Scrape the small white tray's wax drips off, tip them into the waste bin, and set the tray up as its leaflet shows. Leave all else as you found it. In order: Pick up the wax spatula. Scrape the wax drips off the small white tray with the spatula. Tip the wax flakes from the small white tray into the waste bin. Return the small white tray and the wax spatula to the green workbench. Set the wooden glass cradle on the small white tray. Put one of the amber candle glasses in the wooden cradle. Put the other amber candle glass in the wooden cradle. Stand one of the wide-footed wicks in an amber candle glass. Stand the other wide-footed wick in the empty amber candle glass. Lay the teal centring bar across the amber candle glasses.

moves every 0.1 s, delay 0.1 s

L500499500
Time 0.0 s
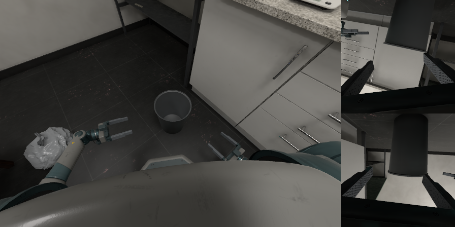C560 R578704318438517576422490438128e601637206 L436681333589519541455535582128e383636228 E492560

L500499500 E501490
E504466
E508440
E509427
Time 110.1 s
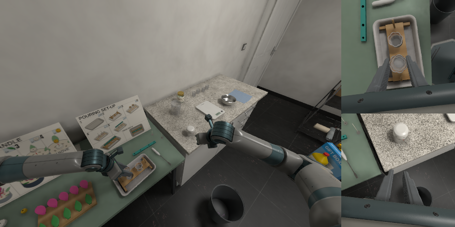C541 R546648356494589545599501513024e627613300 L442675326524594525571501430040e353584277 E494541

L501515499
L501521499
L501522499
L501519499
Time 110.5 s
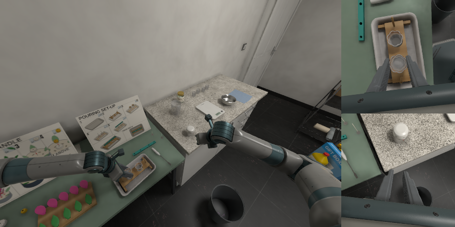C541 R546648356494589545599501513024e627613300 L442681326524594524571500430040e354587277 E494541

L501513499
L500507499
L500503499
L500501499500500500512
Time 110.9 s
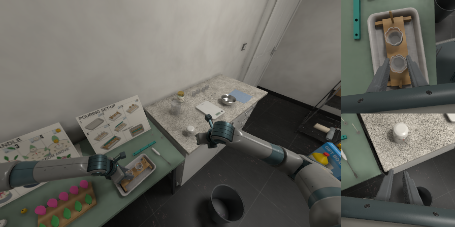C541 R546648356494589545599501513024e627613300 L442686326524594525571501430040e355589277 E494541

hold
L500499499
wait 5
L501499499
hold
hold
L501488499
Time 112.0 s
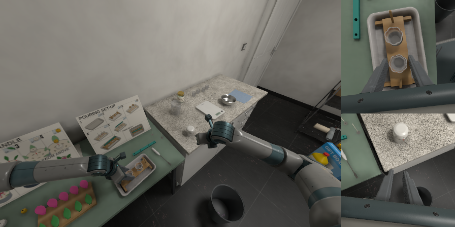C541 R546648356494589545599501513024e627613300 L442686326524594525571500430052e355590277 E494541

L501477501500499500500
L504467514500494500500
L509464529500489500500e509487522
L514468543500485500500e518492532
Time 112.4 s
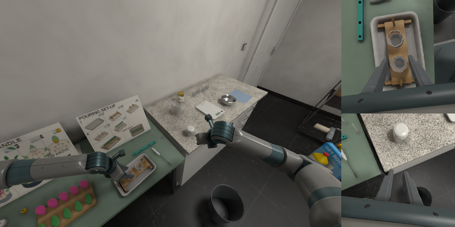C541 R546648356494589545599501513024e627613300 L443678329523594526574500433052e356586280 E494541

L516473552500482500500e524493538
L517479556500481500500
L517480557500481500474
L517481557500481500500
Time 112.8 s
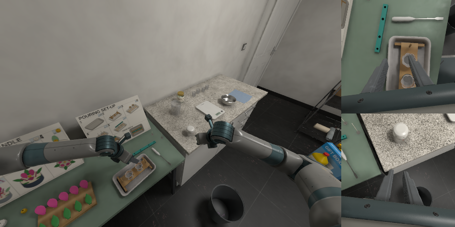C541 R546648356494589545599501513024e626613299 L448669347517594530587500450052e364584293 E494541

L517481557501481500500
L517481557501481500500
L517482557501481500500e540495536
L517482557501481500500
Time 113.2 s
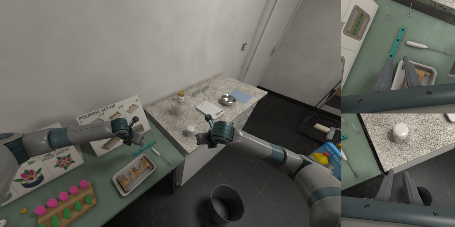C541 R546648356494589545599501513024e627613299 L454663368510594532596500472026e377584306 E494541

L517483557501481500500
L517484557501482500500
L516487557501482500500
L515494556501481500500e555498528
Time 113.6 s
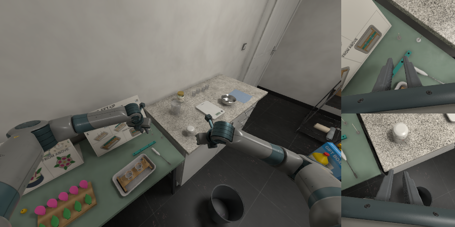C541 R545648356494589545599501513024e626613299 L459658387503594534600500492026e389582314 E494541

L514504550501482500500e556500525
L510515534501487500500
L504522516
L500519503
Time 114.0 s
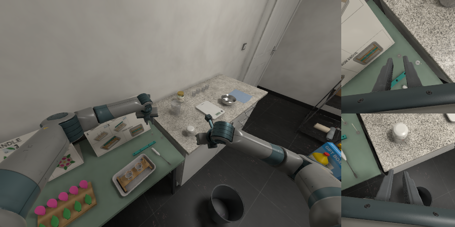C541 R545648356493589545599501513024e626613299 L465660405496594533599500514026e408583323 E494541

hold
hold
L499500499
hold
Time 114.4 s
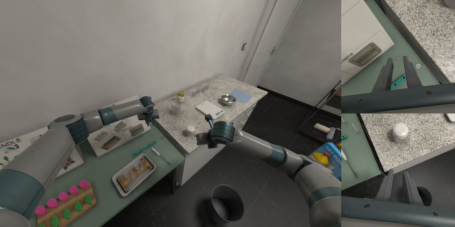C541 R545648356493589545599501513024e627613299 L465663406495594534599500515026e409585323 E494541

L499501499
L499507500
L498515500
L497526502500500501500
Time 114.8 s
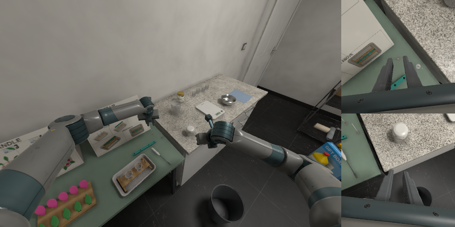C541 R545648356493589545599501513024e626613299 L464665406495594534599500515026e410586323 E494541

L497534503
L498535504
L498530504
L499520502
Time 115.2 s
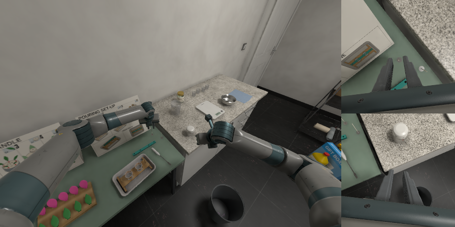C541 R545648356493589545599501513024e626613299 L464675408494594533599501515026e413591322 E494541

L498512501
hold
hold
hold
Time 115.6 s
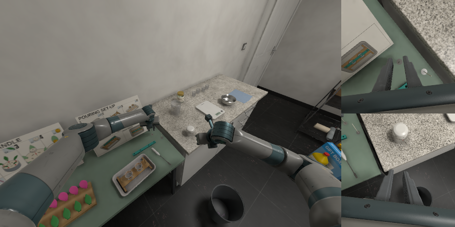C541 R545648356493589545599501513024e626613299 L463681409494594534599501515026e416594321 E494541

L500499498500501500474
hold
hold
hold
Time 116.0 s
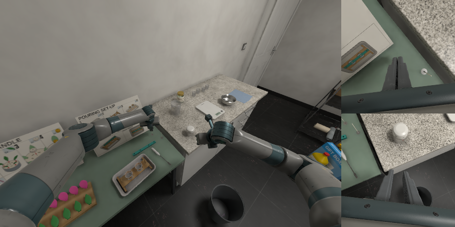C541 R545648356493589545599501513024e626613299 L464681408495594534599501514001e416594321 E494541

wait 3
L499499499
hold
L498499499
hold
hold
L499487498e498492503
L499474497500502500500e491485503
L499457492500508500500e478477502
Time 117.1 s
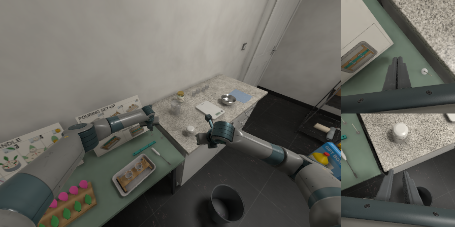C541 R545648356493589545599501513024e626613299 L463679408495594534599501514001e414592322 E494541

L497448483500514500500e466474498
L496448469500518499500e456475493
L493455456500520499500e450477487
L491468446500521500500
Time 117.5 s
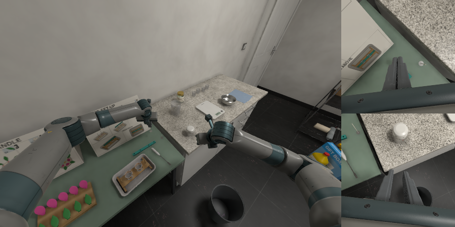C541 R545648356493589545599501513024e626613299 L463662402501594535600501497001e399583319 E494541

L490478439499521500500
L490488435499521500500
L490493434499521500500
L490498433499521500500e459496471
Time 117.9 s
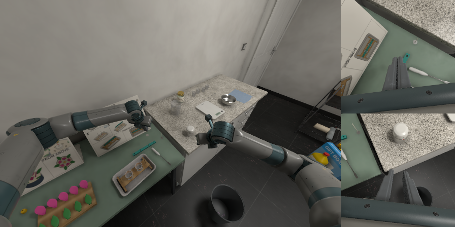C541 R546648356493589545599501513024e627613299 L460655384508594534597501475001e385580313 E494541

L490500432499521500500e462495471
L490502432499521500500e464496470
L490505432499520500500e466499468
L490510433499520500500
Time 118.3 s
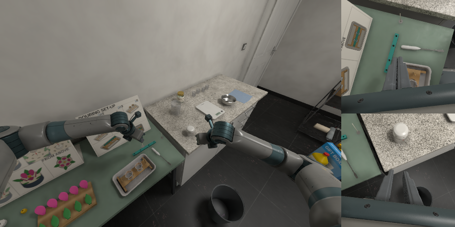C541 R546648356493589545599501513024e627613299 L457655358517594531586501448001e368579299 E494541

L491516438499520500500
L494522455499515500500
L497525475499509500500
L499519490499504500500
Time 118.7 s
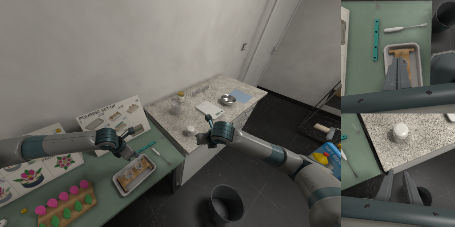C541 R546648356493589545599501513024e627613300 L454661339523594526573501432001e361582290 E494541

L499510497499502500500
hold
hold
hold
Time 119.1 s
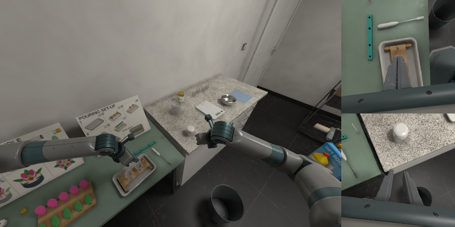C541 R545648356493589545599501513024e627613299 L454665337524594525571501429001e361583289 E494541

hold
L501499499
hold
L502499500
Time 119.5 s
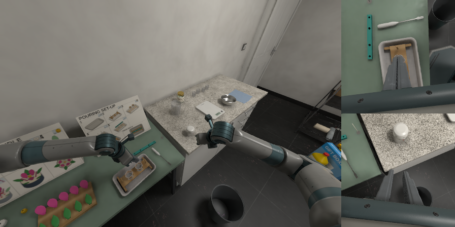C541 R546648356494589545599501513024e627613299 L454665337524594525571501430001e361583289 E494541

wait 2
L500499499
hold
L500500499
L499503499
L499508499
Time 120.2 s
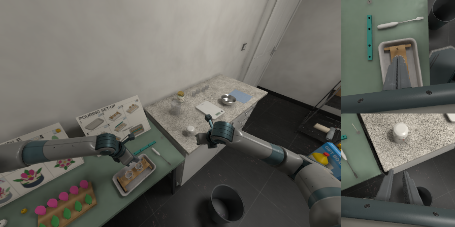C541 R546648356494589545599501513024e627613299 L454665338524594525571501430001e361583289 E494541

L499515499
L500520499
L500524499
L500523499e505510501
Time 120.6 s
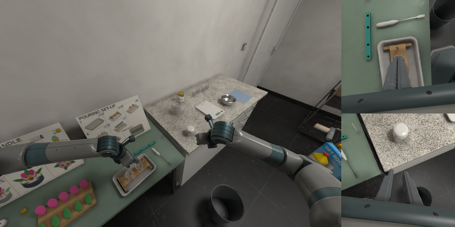C541 R546648356494589545599501513024e627613299 L454671338524594525571500430001e362587289 E494541

L500521498
L500516499
L500511499
L500506499
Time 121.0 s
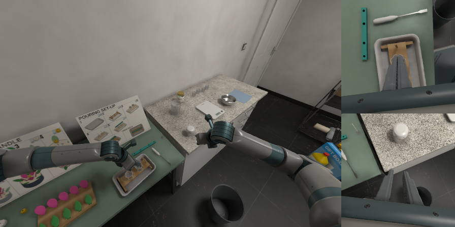C541 R546648356494589545599501513024e627613299 L454677338524594525571500429001e363589289 E494541

hold
L500500499500500500513
hold
hold
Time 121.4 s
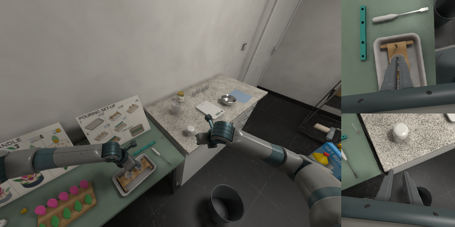C541 R546648356494589545599501513024e627613300 L454679338524594525571500430014e363590289 E494541

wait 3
L501488499
L502477503500499500500
L510469518500496500500
L518468535500493500500
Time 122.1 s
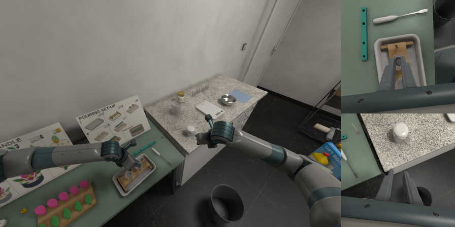C541 R546648356494589545599501513024e627613300 L454675338524594525572500430014e364588290 E494541

L525471548500491500500
L528475554500490500512e535491539
L528479555500489500500e539491539
L528479556501489500500
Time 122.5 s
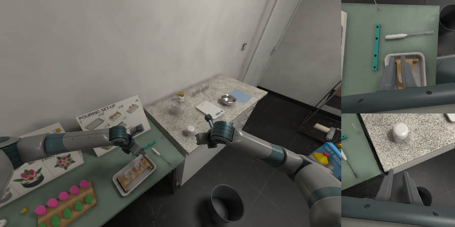C541 R546648356494589545599501513024e626613299 L462665356521594527579500438026e375584303 E494541

L528480556501489500500
L528481556501489500500
L528483557501489500500
L529486556501489500500
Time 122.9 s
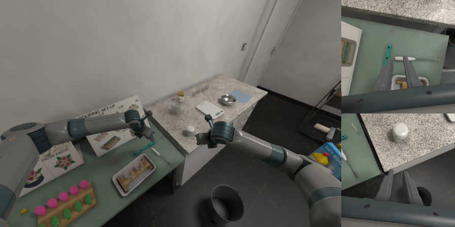C541 R546648356494589545599501513024e626613299 L471659374518594529586500448026e386583312 E494541

L528494556501489500500e553496527
L526503551501490500500
L517514535501493500500
L508522516
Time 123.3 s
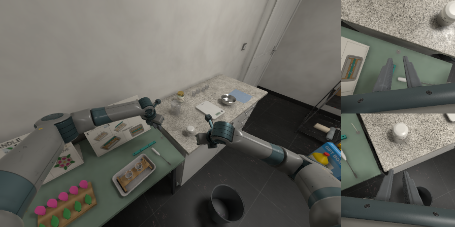C541 R545648356494589545599501513024e626613299 L482657396513594531592500461026e407582323 E494541

L500519504
hold
hold
L499500498
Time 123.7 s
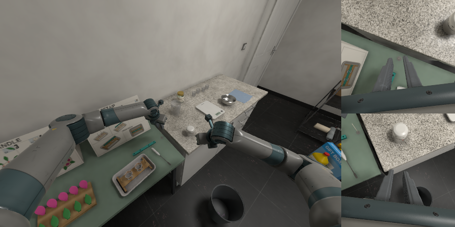C541 R545648356493589545599501513024e626613299 L483663398513594532593500463026e410585323 E494541

hold
hold
hold
hold
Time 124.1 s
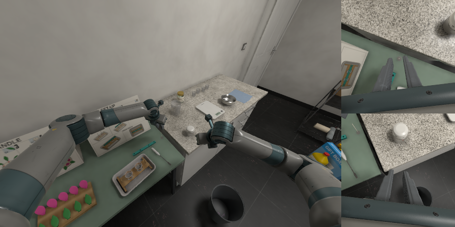C541 R545648356493589545599501513024e626613299 L483663398513594532593500463026e409585323 E494541

L498499498
hold
hold
hold
L500507499
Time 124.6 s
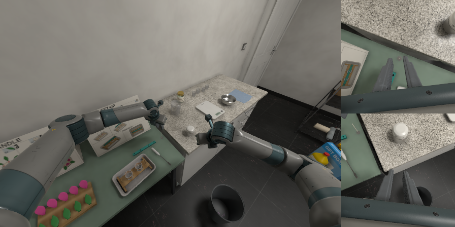C541 R545648356493589545599501513024e626613299 L483663398513594532593500463026e409585323 E494541

L501516501
L501528502
L501534504
L501534503
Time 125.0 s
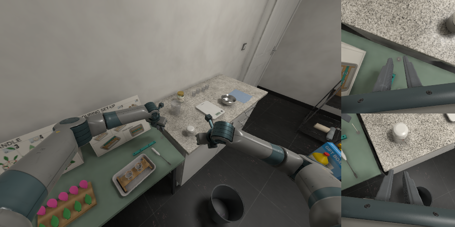C541 R545648356493589545599501513024e626613299 L483672399513594532593500463026e412590322 E494541

L502529503e516514499
L501520502
L500512501
hold
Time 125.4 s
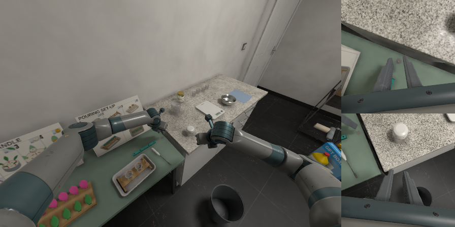C541 R545648356493589545599501513024e626613299 L484680400513594532593500463026e416593322 E494541

L499501499
hold
L499499499500500500474
hold
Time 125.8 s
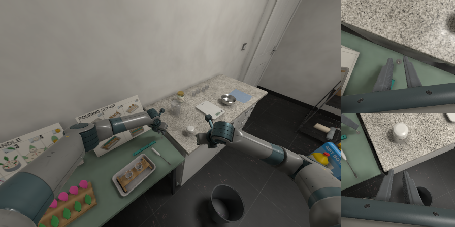C541 R545648356493589545599501513024e626613299 L484681401513594532593500463026e416594322 E494541

hold
hold
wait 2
L499488498
L496477497
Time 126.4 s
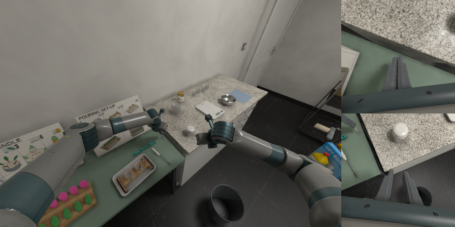C541 R545648356493589545599501513024e626613299 L484681401513594532593500463001e416594322 E494541

L481471494500503500500
L466474487500505500500
L455483474500507500500e447488485
L454489462500508499500
